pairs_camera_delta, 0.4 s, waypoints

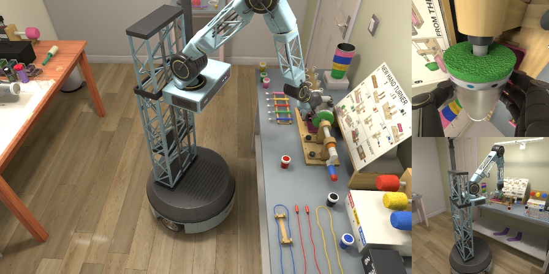R 571 -135 1546, 63 28 72, -76 42 50, 91, tips 0 -61 176, 30 53 178, 0 54 178, -30 54 178. Base. Camera 1132, -3 -71 -70

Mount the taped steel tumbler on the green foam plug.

position x=-1 y=-1 z=+1 rotation rx=+0.0 ry=+0.5 rz=-0.5 grip=-15 thumb thumb_x=+0 thumb_y=+22 thumb_z=-1 index index_x=+0 index_y=-13 index_z=-1 middle middle_x=+0 middle_y=-14 middle_z=-1 ring ring_x=+0 ring_y=-15 ring_z=-1 | base forward=+0 left=+0 turn_left=+0.0
